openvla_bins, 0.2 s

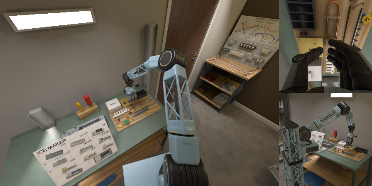R -90 61 1121, 2 75 66, 51 57 -65, 13, tips 0 -19 176, 30 17 178, 0 17 178, -30 17 178. Base. Camera 929, 0 -73 -69

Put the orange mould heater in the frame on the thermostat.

143 137 144 128 125 126 22 128 128 128 128 128 128 128 128 128 128 128 128 128 128 128
